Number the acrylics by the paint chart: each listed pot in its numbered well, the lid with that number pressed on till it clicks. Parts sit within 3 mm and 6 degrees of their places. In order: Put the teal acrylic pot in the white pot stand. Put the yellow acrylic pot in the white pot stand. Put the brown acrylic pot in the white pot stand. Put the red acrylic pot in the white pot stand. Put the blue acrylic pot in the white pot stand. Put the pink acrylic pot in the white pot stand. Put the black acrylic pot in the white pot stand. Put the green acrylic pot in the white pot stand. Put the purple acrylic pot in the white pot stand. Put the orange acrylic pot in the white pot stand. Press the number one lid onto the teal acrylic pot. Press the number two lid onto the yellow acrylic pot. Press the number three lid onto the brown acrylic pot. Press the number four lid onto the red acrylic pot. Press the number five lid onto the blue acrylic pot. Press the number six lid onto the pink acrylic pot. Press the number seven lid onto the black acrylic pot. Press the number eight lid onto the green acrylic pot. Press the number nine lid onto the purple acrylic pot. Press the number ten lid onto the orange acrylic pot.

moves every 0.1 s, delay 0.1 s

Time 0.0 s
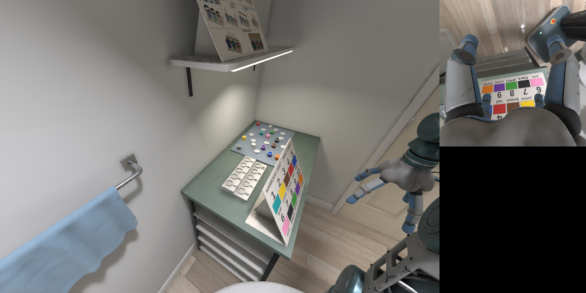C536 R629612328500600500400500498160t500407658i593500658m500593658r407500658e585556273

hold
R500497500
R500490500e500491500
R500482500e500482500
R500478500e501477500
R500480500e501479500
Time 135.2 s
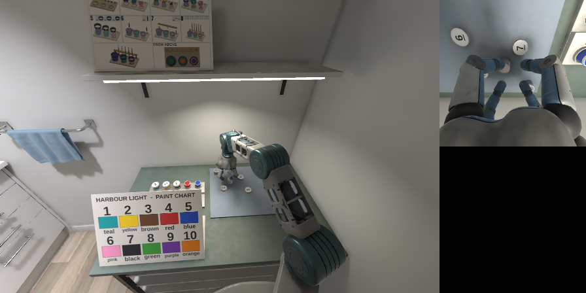C536 R513671413500600506424496565050t500465658i534500657m500534658r466500657e541585345

R555504511498501500500
R555504511498501500500
R554504510e528510506
R555503510499500500500
R555504510499500499500
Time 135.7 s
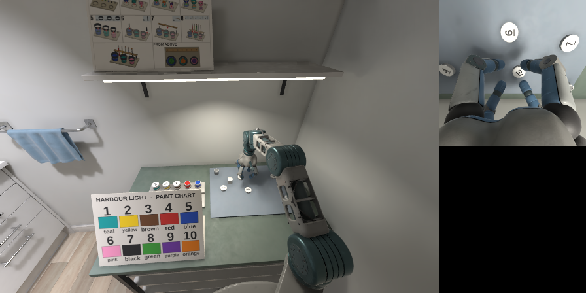C536 R543673418499600503425497566050t500465658i534500657m500534658r466500657e556588348

R554504511499500499500
R553504511498500500500
R555504510
R552506510
R546508509500500499500
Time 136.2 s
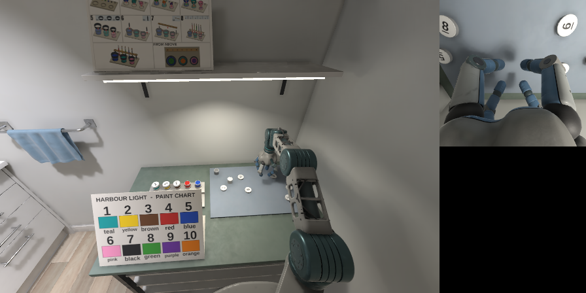C536 R572675424499600500424499566050t500465658i534500657m500534658r466500657e569596354

R534510507
R521511504
R510507502
hold
hold
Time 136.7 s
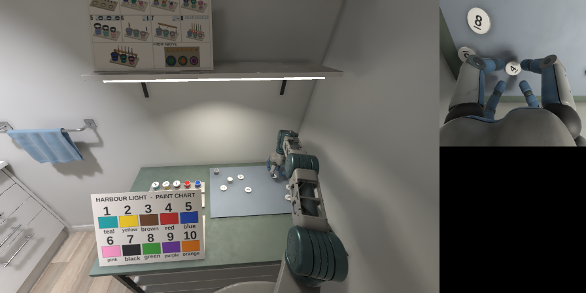C536 R585679427500600500424500566050t500465658i534500657m500534658r466500657e573602356

hold
R499511500t500501500m500499500
R498520500t500504499i495500499m500494498r505500499
R498520500t500503500i498500500m500498500r502500500
R499514500t500503499i496500499m500495499r504500499
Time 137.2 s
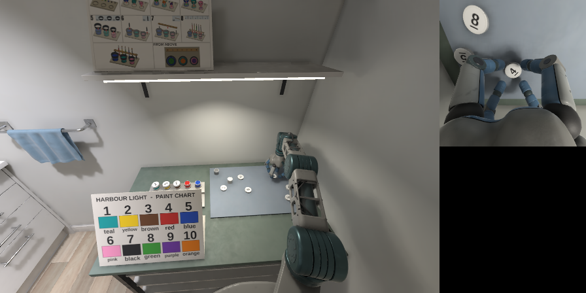C536 R584685426500600500425500566045t500467657i532500657m500532657r467500657e572605357

R499509499500500500500t500504501i497500501m500497501r503500501
R500506500t500504500i496500500m500496500r504500500e502507500
Ri497500501m500496501r503500501
Rt500505500i496500500m500495500r505500500
Ri496500500
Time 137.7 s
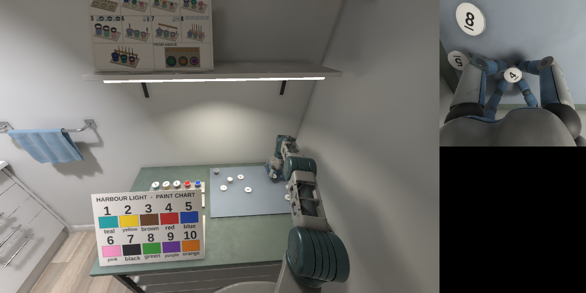C536 R584687427500600500425500566037t500471657i528500657m500527657r472500657e573607357

Rt500500501i496500500m500498500r505500500
Rt500502499i498500499m500497499r503500499
Rt500503498i496500498m500495498r505500498
hold
R499502500t500503499r504500498
R499496499
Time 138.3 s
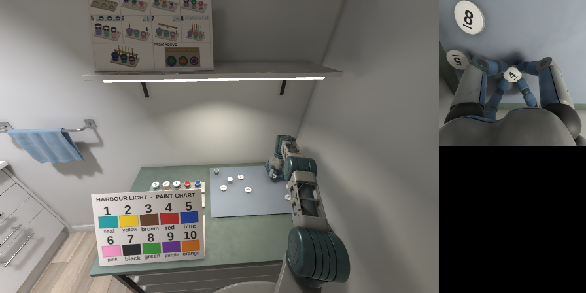C536 R584687427500600501425500566034t500473657i526500657m500525657r474500657e573606357

R494489498
R488483497
R478485496
R470489495
R466493493500500500500
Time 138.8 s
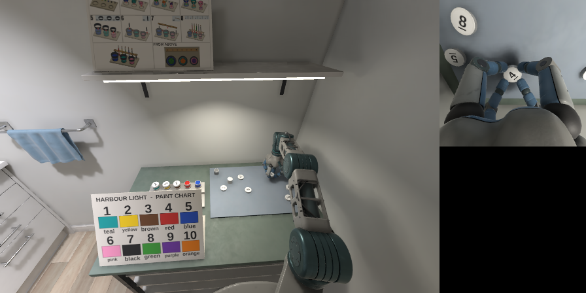C536 R575681425500600501424500565034t500473657i526500657m500526657r474500657e569599354

R465495492501500500500
R465496493
R464496493
R464497493501500501500
R464497493
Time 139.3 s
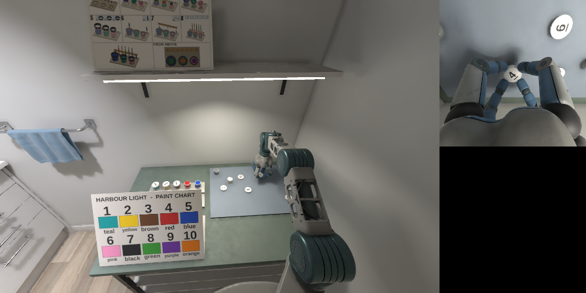C536 R557678421500600502424498566034t500473657i526500657m500526657r474500657e561591351

R465496492501500500500e486495492
R464497493501500500500e485496493
R465497493
R464497493501500501500
R463497493
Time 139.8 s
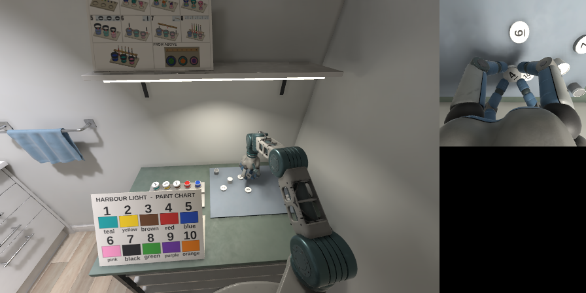C536 R538677417500600505425497566034t500473657i526500657m500526657r474500657e552588347

R464496492501499500500
R465496493501499500500
R464497493501500500500
R464497493
R464497493501500500500
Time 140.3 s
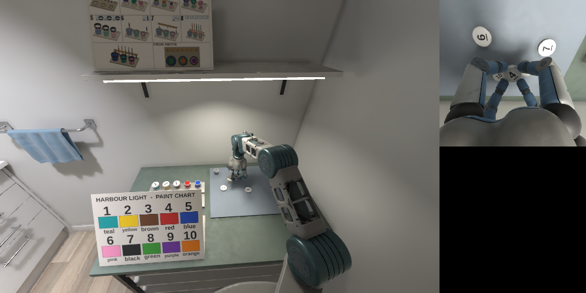C536 R518675413500600506425496565034t500473657i526500657m500526657r474500657e542585345

R465497493502500500500
R465497492
R464497492501500501500
R464497493501500501500e483503497
R464496493502500500500
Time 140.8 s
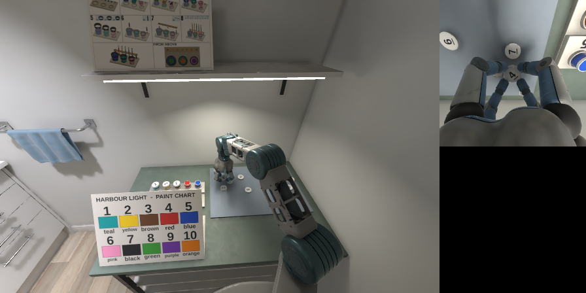C536 R499673409499600509425493565034t500473657i526500657m500526657r474500657e532585343

R465497493
R463497493501499500500
R465497493501500500500
R465496493
R464497493502500500500
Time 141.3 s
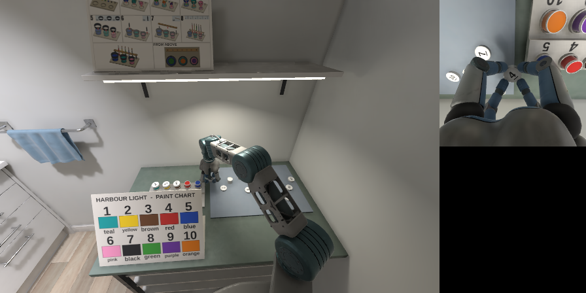C536 R480672406499599511425492565034t500473657i526500657m500526657r474500657e520586342

R464497493
R464497492
R465497493
R465498494e478511498
R468498494e479510498
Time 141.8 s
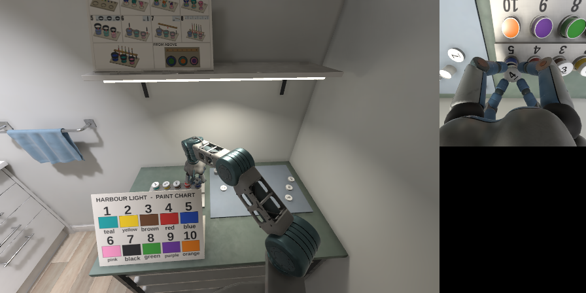C536 R461670402499599512425492565034t500473657i526500657m500526657r474500657e508589341

R473499494501500500500
R479501496
R486503498
R494502500
hold
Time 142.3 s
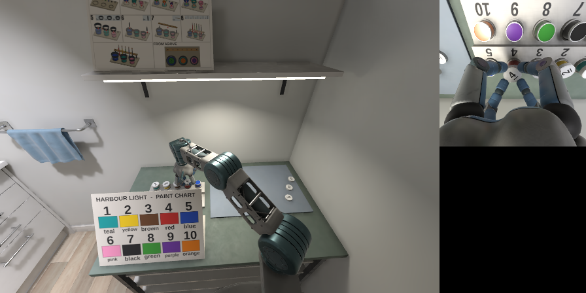C536 R452670400500599513425491565034t500473657i526500657m500526657r474500657e500592341

hold
hold
R499504500t500504498i494500498m501493497r505500498
R498508500t500507497i490500496m501489495r510500496
R499507502t500508497i489500496m501488495r511500496
R500504504m501488495
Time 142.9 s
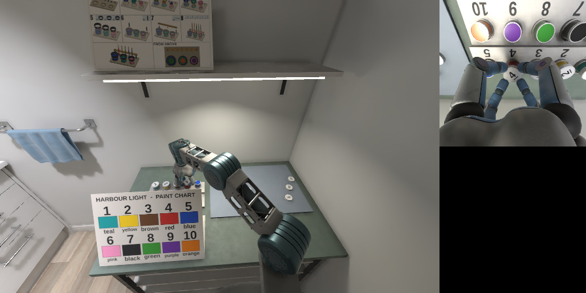C536 R451672400499599513425491565032t500474657i526500657m500525657r474500657e500593341

R500503503i489500496r511500496
R500505500
R500508499m501488495
R501513498t500504499i494500498m501496499r505500498
R501519498499500500500t500503499m501500500r502500499
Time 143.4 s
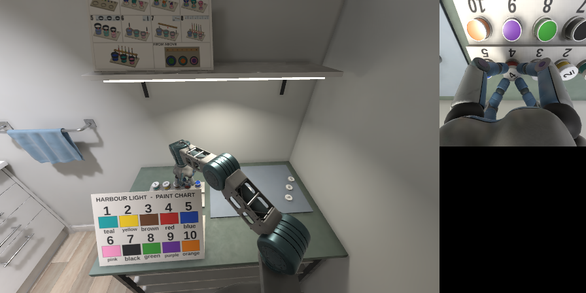C536 R450674402499599514425490565025t500475656i524500656m500519654r479500655e499594342

R501522499i494500497m500497499r504500498
R501523499t500505498i492500497m500496499r505500499
Rt500506498i491500496m500495499r506500498
hold
hold
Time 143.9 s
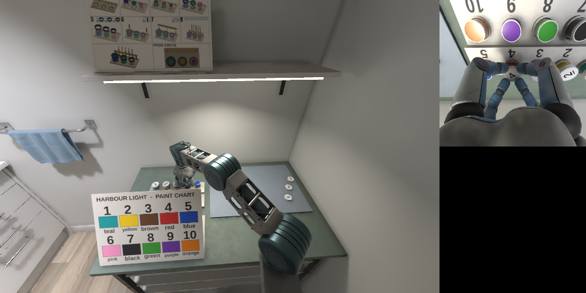C536 R450674402498599515425488565025t500475656i524500656m500519653r479500654e499593342

R501511499
R501502499t500504498i493500497m500496499r505500499
R500500499t500501499i498500499m500498499r501500500
R500498499t500499500i501500500m500500499r498500500
R500493498t500497500i503500500m500503499r496500500
R503487499t500495500i505500500m500505500r494500500
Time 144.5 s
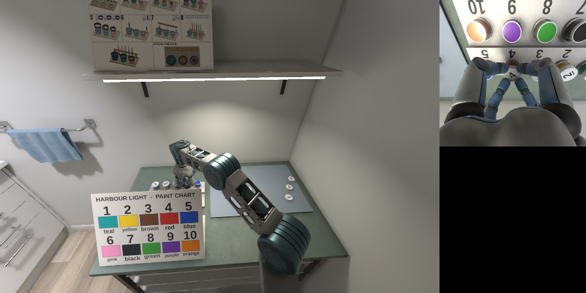C536 R451673400499599513425491565026t500475656i524500656m500520654r479500654e500592341

R514484499t500493501i508500501m500509502r492500502
R527484501t500494501i507500501m500510503r492500502
R541490504t500496501i506500501m500509503r493500502e532488498
R550497506499500500500m500507502r494500502e537490500
R555502506498500500500t500498501e539492501
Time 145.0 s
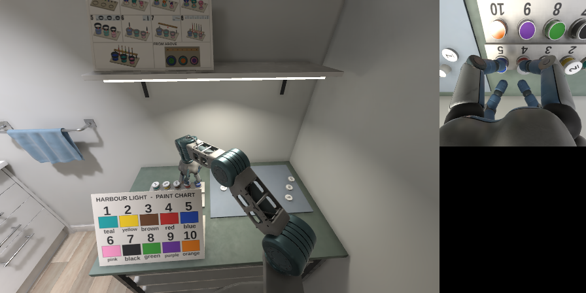C536 R464667401499599513425491565045t500467657i533500657m500531656r469500656e513586340

R555503507m500503501
R554504506498500500500
R554504507498500500500
R554504507
R555503507498500500500
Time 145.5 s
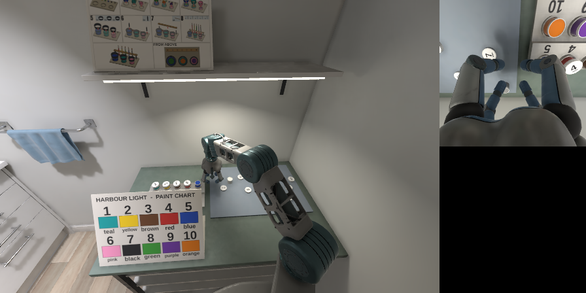C536 R493669405499599510424492565050t500465658i534500657m500534657r466500657e532582340

R555503506
R554503507498500499500
R554503507498500499500
R554504507498500500500e529503503
R555504507e530504502
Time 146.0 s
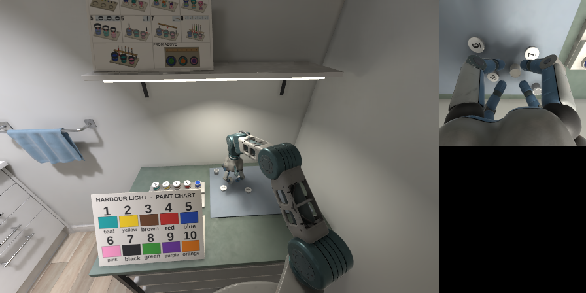C536 R522670408499600507424495565050t500465658i534500657m500534657r466500657e548581340

R555503507498500500500e528504503
R554503507e526504505
R553504507498500499500e525507504
R554503507
R554503507499501500500
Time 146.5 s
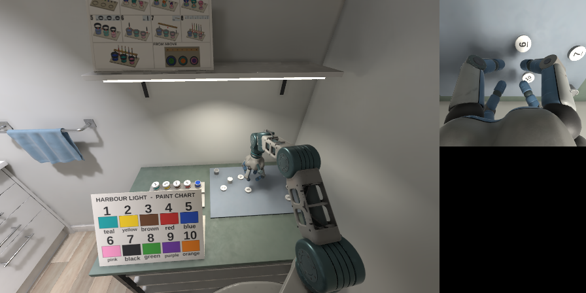C536 R551672412500600504424497565050t500465658i534500657m500534657r466500657e562584342

R554504507499501500500
R554504507499500500500
R554503506
R554503507499500499500
R554504507498500499500
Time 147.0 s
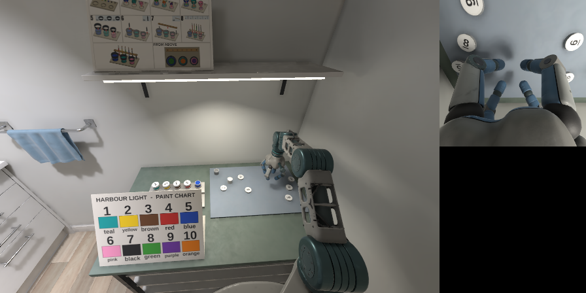C536 R580674416499600502424498565050t500465658i534500657m500534657r466500657e575590346

R553504507
R551505507e522527509
R547507506
R534510504
R520511503500500499500
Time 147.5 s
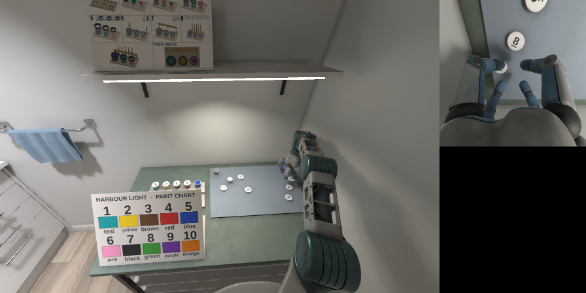C536 R607677419499600500424499565050t500465658i534500657m500534657r466500657e586603351

R509507502
R503503501
hold
hold
R500510501t500501499
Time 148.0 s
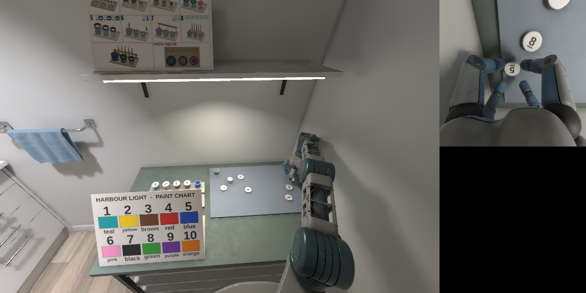C536 R610679420500600500424500565050t500465658i534500657m500534657r466500657e586606352

R501520501t500504499i496500499m500495499r504500499
R501520501t500502499i498500500m500498500r502500500
R500513501t500503499i497500499m500496499r504500499
R499508500t500503501i498500501m500497501r503500501
R500506500t500503501i497500501m500496501r503500501
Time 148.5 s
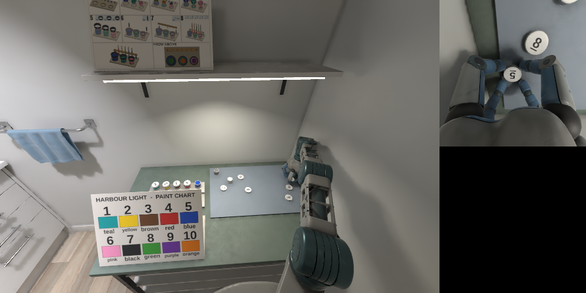C536 R610687420500600500424500565044t500469657i531500656m500531657r469500657e586609353

Rt500503501m500497501r503500501
R500506500t500505500i496500500m500495500r505500500
Rt500506500i495500500m500494500r505500500
Ri495500500r505500500
Rt500500499i501500500m500498500r500500499
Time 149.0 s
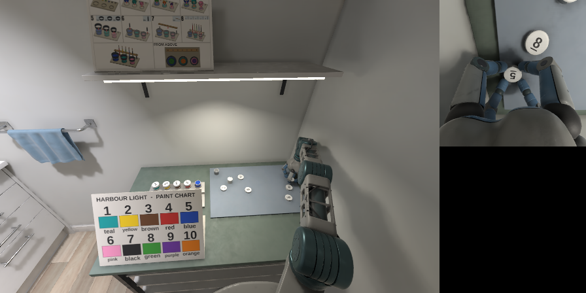C536 R611686421500600501424500566036t500473658i528500658m500527658r473500658e586610354

Rt500503498i496500498m500495498r506500498
Rr506500497
R500502499t500504499
R499496499r505500498
R494489498
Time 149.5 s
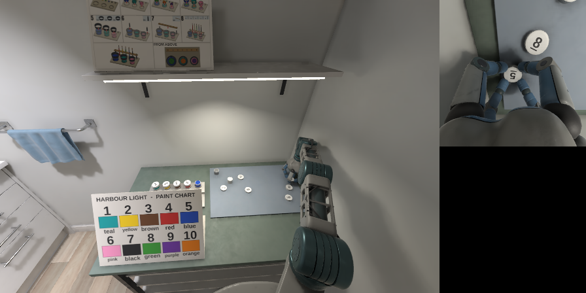C536 R610687420500600500424500565034t500473657i527500657m500526657r474500657e586609353

R487483498
R477485497
R469489496e489479492
R465493495e488482491
R464495495501500501500
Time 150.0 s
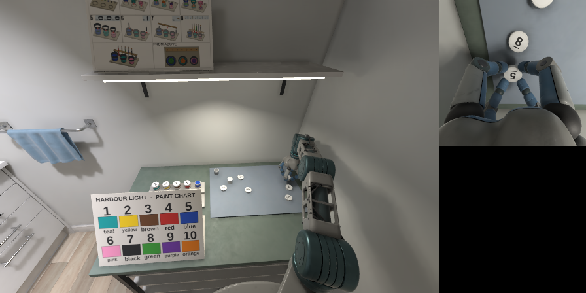C536 R600680419501600501424500566034t500473657i527500657m500526657r474500657e581599349

R463496495
R463496495
R463497495501500500500
R463498495
R464497495
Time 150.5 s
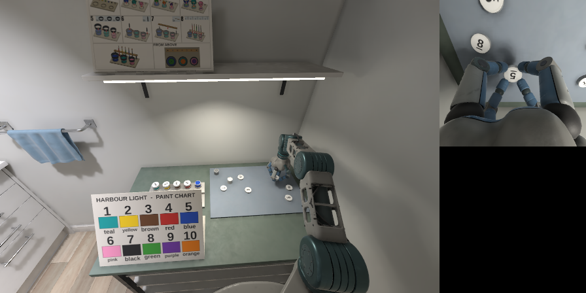C536 R580679416500600502424499566034t500473657i527500657m500526657r474500657e573590346

R464496495501500501500
R463497495
R464497495501500500500
R463497496501500500500
R463497495e484497495
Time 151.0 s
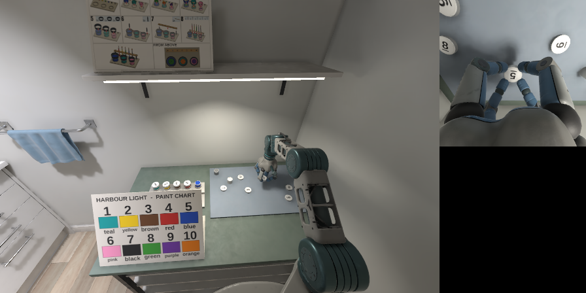C536 R561677414500600504425497566034t500473657i527500657m500526657r474500657e564585343

R463497495501499501500
R464497495
R463497495501500500500
R463497495501500500500
R463497495501500501500
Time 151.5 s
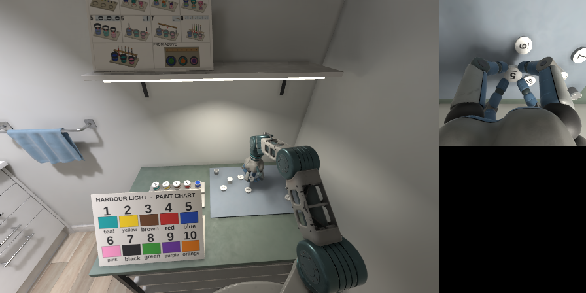C536 R541675411500600506425496565034t500473657i527500657m500526657r474500657e555583341

R463497495501500501500
R463497495502500500500
R463497495
R464497495501500500500
R464497496501500500500
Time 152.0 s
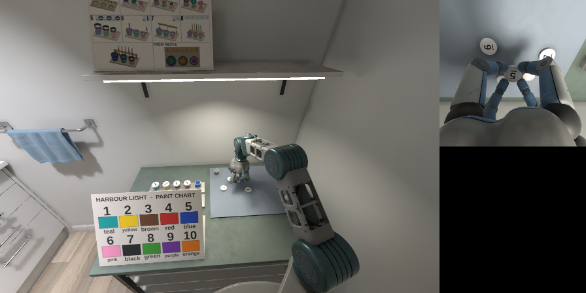C536 R521674408499600509425494565034t500473657i527500657m500526657r474500657e545581340

R464497495501500500500
R463497495501500500500e481503498
R463497495501500500500e481505498
R464497495501500500500
R463497495501500500500
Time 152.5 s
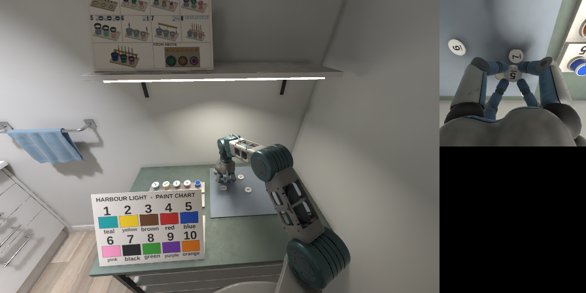C536 R502672406499599511425493565034t500473657i527500657m500526657r474500657e534582340

R463497495
R464497495501500501500
R464497496502500501500
R464497495
R464498495
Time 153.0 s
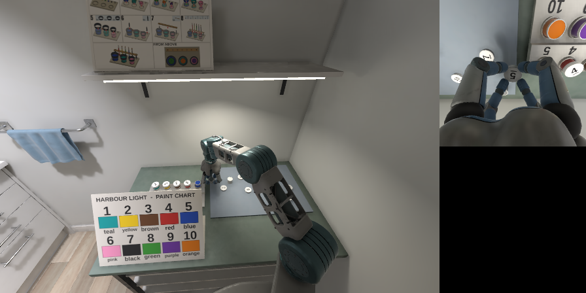C536 R482670403499599513425491565034t500473657i527500657m500526657r474500657e522584339

R467499496
R472499497
R479501498
R486502498
R493502499
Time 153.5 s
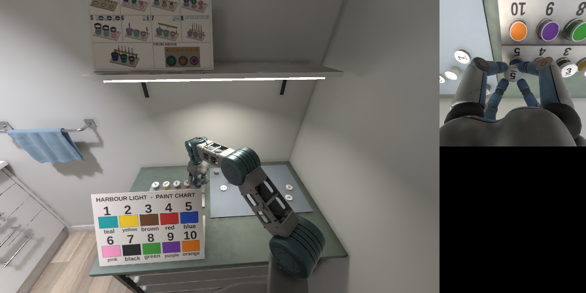C536 R467670401499599513425491565034t500473657i527500657m500526657r474500657e513586340

Ri495499499m501496498r504499499
hold
hold
R500504500t500506498i492499497m501491497r509499497
R500508501t500508497i488499495m501488495r512499495
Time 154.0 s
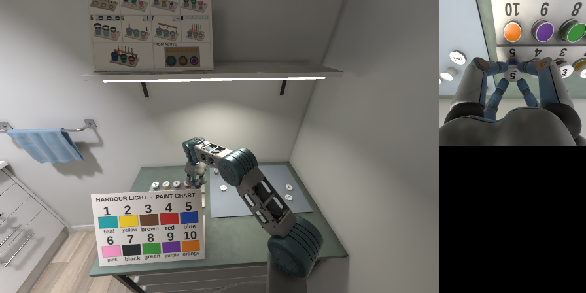C536 R466671401499599513425490565034t500473657i527500657m500526657r474500658e512587340

R500507503i488499495m501488495r512499495
R500503505i488499495m501488495r512499495
R500503503i489499495m501489495r512499495
R500505501i489499495m501489495r512499495e501507501
R500509499i489499495m501489495r512499495e500507501
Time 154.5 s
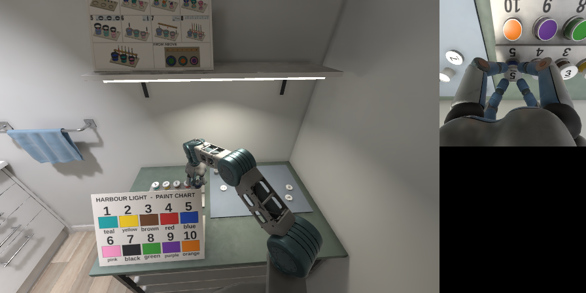C536 R466674402499599513425491565028t500476657i525500656m500522656r477500656e512589341

R500514498t500504499i494500498m500500501r503500499
R500519499
R500523499t500505498i493500497m500496499r504500498
R501524499i491500497m500495499r505500499
R501524499t500507497i490500496r507500498
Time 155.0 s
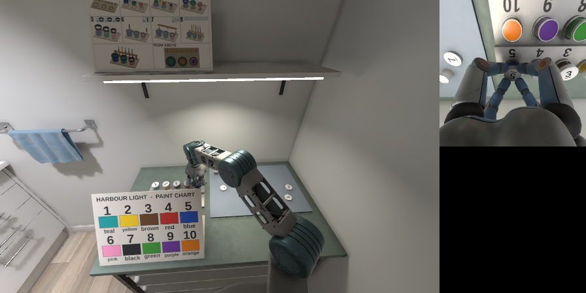C536 R465674403497599515425488565026t500475657i524500656m500520654r480500654e511589342

hold
hold
R500512499
R500503499t500505498i493500497m500496499r505500499
R500500499t500502499i498500499m500498499r502500499
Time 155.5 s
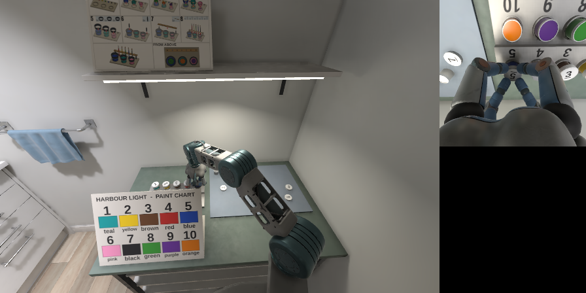C536 R466674402498599514425489565025t500476656i524500656m500520654r480500654e512588341

R500499499t500499500i501500500m500501499r499500499
R500494499t500497500i503500500m500503499r497500499
R502488499t500495500i505500500m500505500r495500500
R512484497t500492501i507500501m500509502r490500502
R525486496t500493501i507500501m500510503r490500503
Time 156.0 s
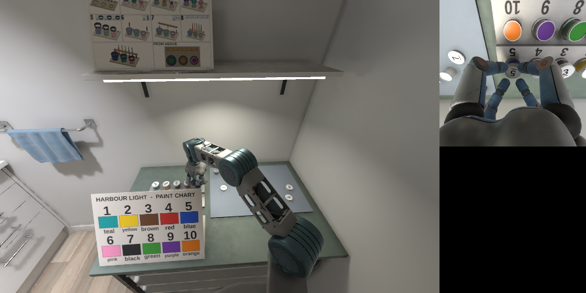C536 R468669401499599513425490565035t500471656i529500656m500525654r476500654e514586340

R539493498498500500500i505500501m500509503r491500503
R547500498497500499500r494500502
R551505499497500499500t500499500i502500501m500504501r496500501e533493497
R552506499497500500500e534495498
R553507499496500500500t500499500e533496499
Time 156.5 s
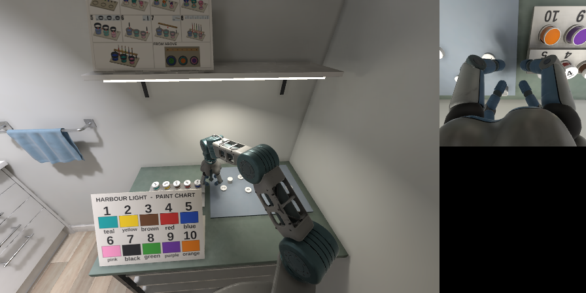C536 R492669400499600510425493565049t500466657i534500657m500534657r467500657e530581337

R552507499496500500500e531498500
R551508498496500500500
R552507498496500499500
R552507499497500499500
R551507500497500500500
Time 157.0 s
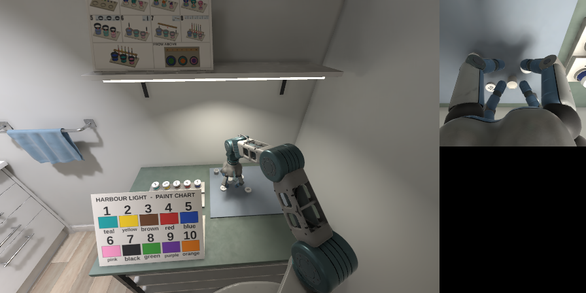C536 R520673399500600503424498565050t500465657i534500658m500534657r466500657e546579337

R549509499497500500500
R544511499
R532512499
R519511499
R508508499
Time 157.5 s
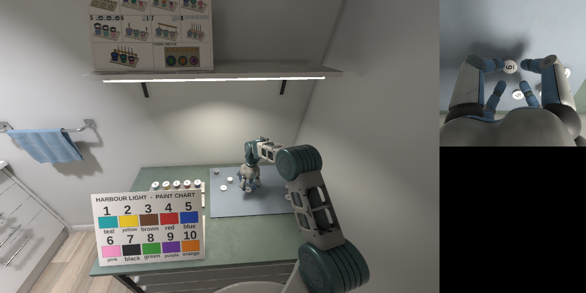C536 R539679399500600500424499565050t500465657i534500658m500534657r466500657e556580337

R502503500
hold
hold
R499510501499500500500t500501499i497500499m500498499r502500499
R499519501t500503499i495500498m500496499r504500499
R499519501t500501500i498500499m500499500r502500500
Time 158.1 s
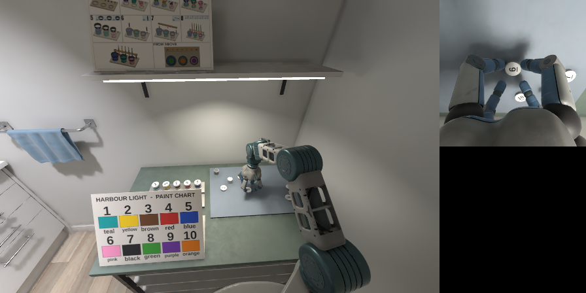C536 R540682399500600500424500565049t500466657i533500657m500534657r467500657e556582339

R500513499t500502500i497500499m500497499r503500499e500508503
R500508499t500503501i498500501m500498501r503500501e501506500
R501506500
R500505501t500503501i498500501m500498501
Rt500504501i497500501m500497501r503500501
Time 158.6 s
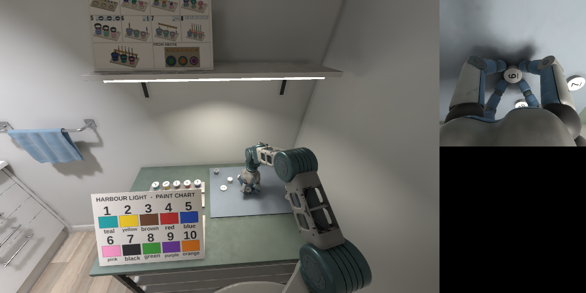C536 R540687399500600500424500566042t500469657i530500657m500530657r471500657e556584340

Rt500505500i496500500m500496500r504500500
Rt500505500i495500500m500496500r505500500
Rt500506500i498500500m500495500r502500500
Rt500501499i498500499m500499499r502500499
R499506500t500503498i495500498m500495498r505500498
R499502500
